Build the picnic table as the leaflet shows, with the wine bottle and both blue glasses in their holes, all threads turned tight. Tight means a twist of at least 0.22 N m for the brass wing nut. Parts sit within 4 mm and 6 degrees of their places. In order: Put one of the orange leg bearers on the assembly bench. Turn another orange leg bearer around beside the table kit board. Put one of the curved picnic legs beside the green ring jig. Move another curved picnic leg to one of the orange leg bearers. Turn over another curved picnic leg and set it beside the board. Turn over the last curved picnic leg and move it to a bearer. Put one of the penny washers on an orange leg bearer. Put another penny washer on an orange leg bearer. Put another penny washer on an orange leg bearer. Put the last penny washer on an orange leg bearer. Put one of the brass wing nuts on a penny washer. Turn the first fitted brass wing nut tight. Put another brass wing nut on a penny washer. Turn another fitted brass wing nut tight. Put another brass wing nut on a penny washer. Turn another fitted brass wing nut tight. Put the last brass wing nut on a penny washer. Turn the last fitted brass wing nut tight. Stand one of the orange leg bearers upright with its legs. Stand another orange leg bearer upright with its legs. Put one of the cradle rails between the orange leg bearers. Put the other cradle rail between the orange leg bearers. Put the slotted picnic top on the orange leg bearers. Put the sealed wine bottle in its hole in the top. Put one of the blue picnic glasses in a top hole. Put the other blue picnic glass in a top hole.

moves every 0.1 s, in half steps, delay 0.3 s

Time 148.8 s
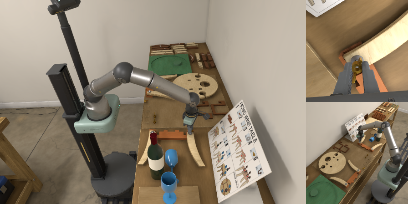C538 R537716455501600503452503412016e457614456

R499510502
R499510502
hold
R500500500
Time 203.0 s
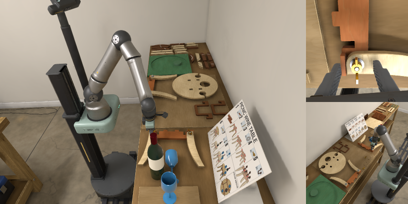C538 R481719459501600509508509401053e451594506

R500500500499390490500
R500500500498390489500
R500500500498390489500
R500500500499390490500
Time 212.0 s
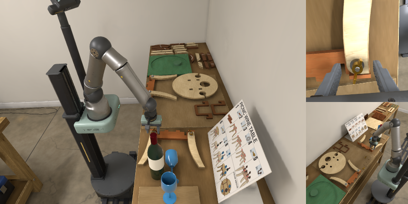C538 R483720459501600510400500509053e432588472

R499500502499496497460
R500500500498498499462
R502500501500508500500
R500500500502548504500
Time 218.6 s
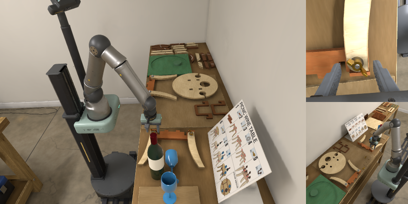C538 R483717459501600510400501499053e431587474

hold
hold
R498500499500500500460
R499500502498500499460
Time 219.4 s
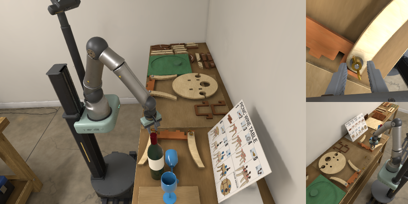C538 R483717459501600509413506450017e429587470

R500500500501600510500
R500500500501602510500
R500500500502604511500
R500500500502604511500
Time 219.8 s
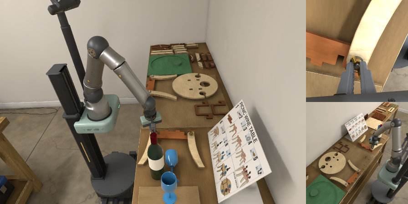C538 R483717459502600510402503482009e430587472

R500500500501604510500
R500500500501604510500
R500500500502602508500
R500502500502604508500
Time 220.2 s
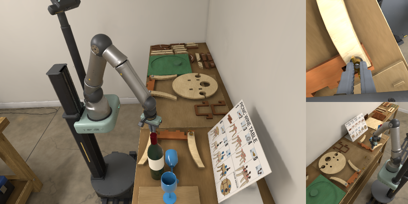C538 R483717459501600510413496549009e433587477

R499506502499604509500
R500512504495604511500e526506538
R500514504494604510500e530508543
R500518504493604507500
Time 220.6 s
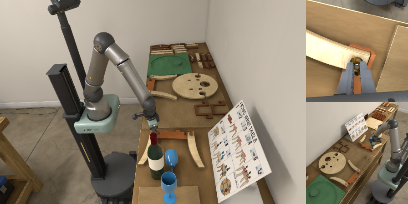C538 R483718459502600509484491598009e435587482

R501522503492604505500
R501526503493600503500
R499526502496588502500
R500526500499574502500
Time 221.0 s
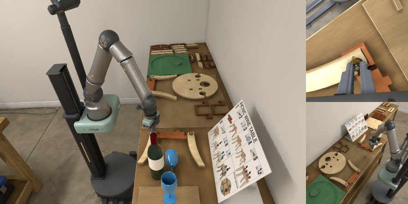C538 R483719460501600503560497580009e440587491

R500526500502568501500
R500526500502566501500
R500526500500566500500
R500526500500562500500
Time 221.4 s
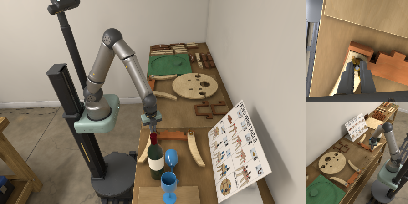C538 R483719460501600500597499525009e443588498

R499526502499540502500
hold
hold
hold
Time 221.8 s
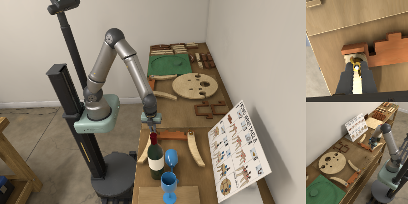C538 R483719460501600500597499477012e445590502

R499524502503502499510
R499522502504502500503
R497520501504500500500
R501514498506500499500
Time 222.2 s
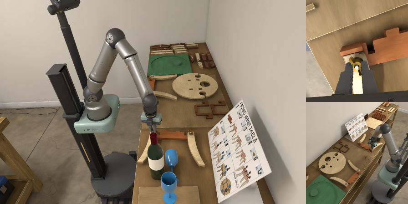C538 R483719460501600499596499472013e445590503

R500508496508500498500
R500502493508498498500
R500498493507498497500
R500496496506498499500
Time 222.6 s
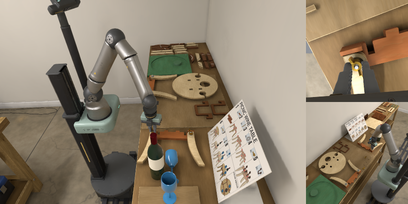C538 R483719460501600502596500471016e445590501

hold
hold
R500500500
hold
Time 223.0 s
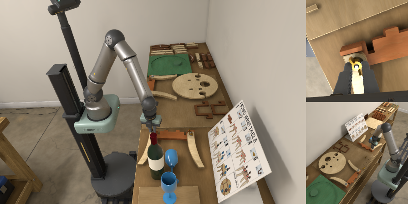C538 R482718459501600509596501471016e445590498

R501496498501500498516
R499480497
R500466500500498500500
R502468523497488501500
R503482547496478500500
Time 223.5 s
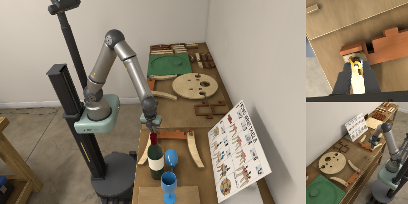C538 R483717459502600509596501471032e444590498

R503502569496472500500
R505516581496468500500
R507522585496464500500
R506522587496462500500
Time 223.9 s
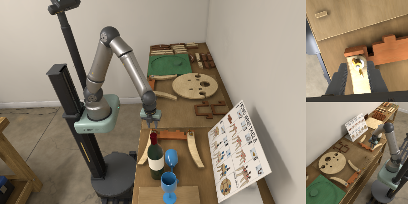C538 R483711463502600508598500480032e438586501

R504522586496464500500
R504524586496464500500
R505524584496464500500
R506520580496468500500e505508544
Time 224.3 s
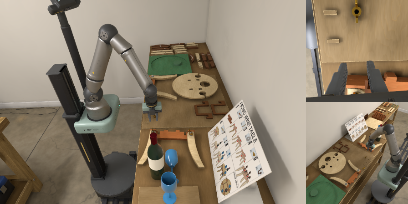C538 R484715480500600505600499503032e436585508

R504512550498480499500
hold
R500500500500500500500
hold
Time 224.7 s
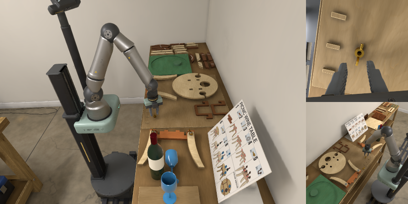C538 R485720500500600501595500533032e437587516

R500500500
hold
hold
R498520499
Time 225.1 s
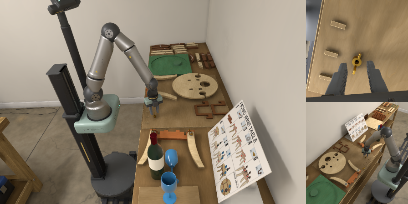C538 R485721503500600500593500535032e437587517

R499538497
R501534498
R500520500
R499510502
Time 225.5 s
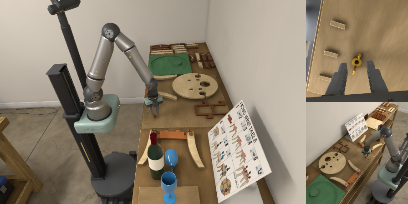C538 R485722503500600500593500535032e438588517

R500504500
hold
hold
R500500500500500500468
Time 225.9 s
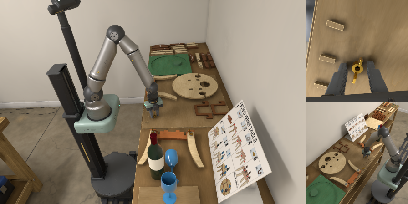C538 R485728502500600500594500535032e443590517

hold
hold
hold
hold
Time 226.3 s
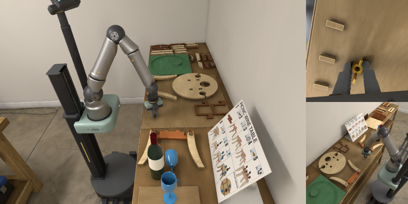C538 R485728502500600500594500535016e443590517

hold
R500478500
R501458503500496500500
R499454521500474500500
R500460538500450500500
R499470554502430501500
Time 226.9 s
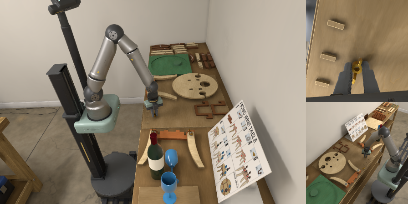C538 R485726502500600500594500535016e441589517

R498480563501418503500
R498486565501414503500
R498486565502414501500
R498486565503414499500
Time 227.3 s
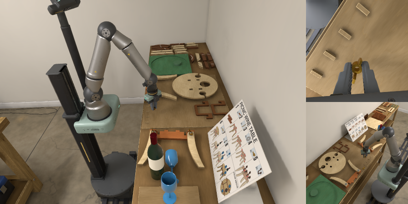C538 R485717510500600501576500565016e433585517

R498486565502416501500
R498488565502416501500
R497490564502414501500
R497492564502414501500
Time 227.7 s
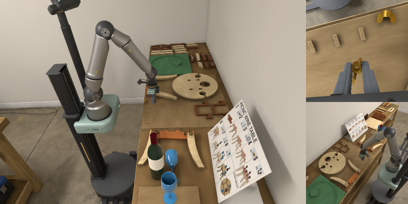C538 R484714524499600501519500598016e430584517

R498496565502414501500
R498498565502414501500
R498500565504414500500
R498500565504414500500
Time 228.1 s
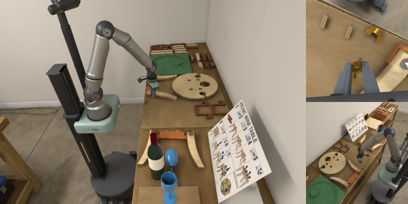C538 R483711541497600500448499585016e430584518

R497500564502416501500e514512519
R497500564502416501500
R498500565504414500500
R499500564504414500500
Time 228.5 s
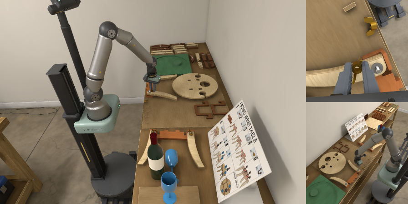C538 R483711553497600500409497542016e433586521

R498500565504414500500
R497500567504414500500
R498500565504414500500
R497500564504414500500
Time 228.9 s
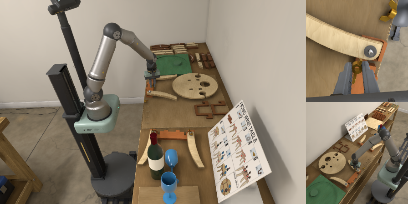C538 R482711570496600500405496470016e437589524

R498500565506416502500
R498500565506416502500
R497500564504414500500e528528520
R497500564506414499500e526530522
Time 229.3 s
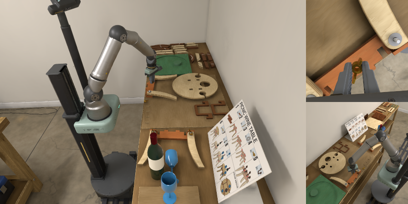C538 R481711584495600500444497417016e444594527

R498500565507414500500e532534521
R498500565506414502500e534536522
R498502565506414502500
R497502564506414499500
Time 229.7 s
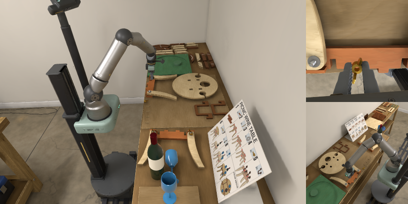C538 R481711599494600500507501400016e451600531

R497500560506422499500
R498500537504452500500
R500500512502484501500
hold
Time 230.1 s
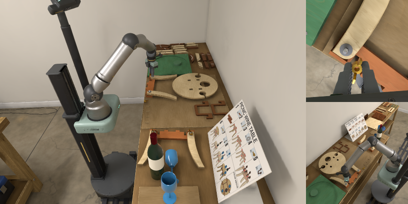C538 R480711613494600500566504425016e458609537

R500500500500500500500
hold
hold
R502502504
R506506506499500497500
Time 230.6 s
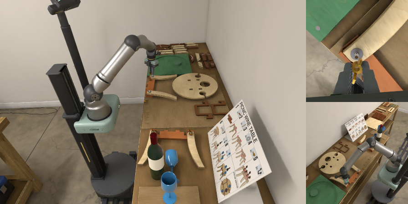C538 R480711616493600501576506436016e460612539

R505508508
R505506508500500496500
R506506506
R504506505499500497500
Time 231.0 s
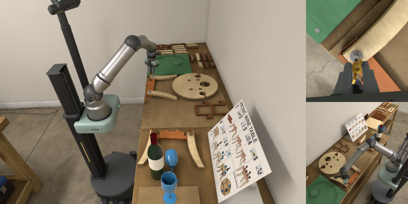C538 R481712617494600500576505436016e460613539

R502506504
R500506500
R498508499
R500510500
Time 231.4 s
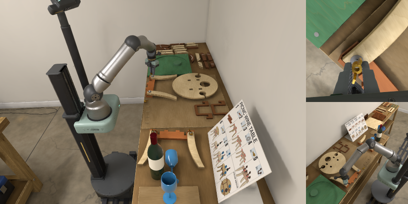C538 R482714619496600500576503436016e460614541

R500510500
R500510500
R500510500
R500506500
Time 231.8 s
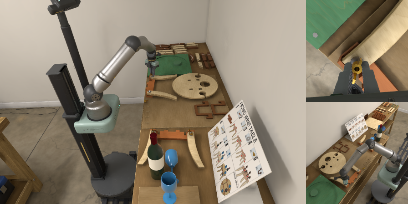C538 R482716618496600500576503435016e460615542

hold
hold
R500504500497548501500
R500504500497596501500
R500504500496610500500
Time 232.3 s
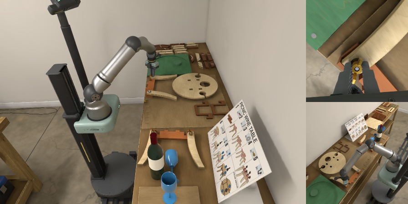C538 R482717619496600500576503436016e461615542

R500504500496612500500
R500504500496614500500
R500504500494614501500
R502502501494612501500
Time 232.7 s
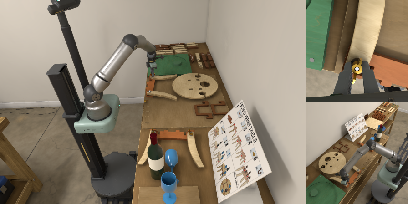C538 R482717619496600500520501402016e457613545

R500504500496612500500
R500504500496614500500e467492526
R502504501494614501500
R503502499494612501500
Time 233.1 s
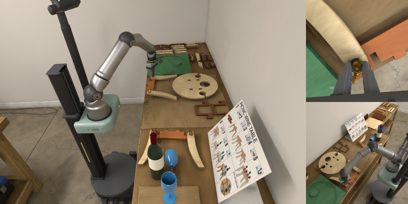C538 R482717619496600500440498420016e451611549

R501502498496612500500
R500504500496614500500
R500502500494612501500
R501502498494612501500
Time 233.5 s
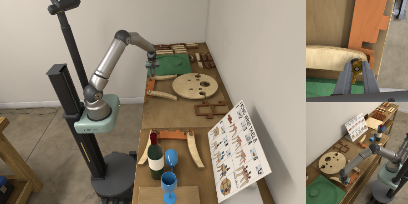C538 R482717619496600500400496493016e444609554

R501502498496612500500
R500504500496610500500e467502526
R498504499494612501500
R498504499496612500500
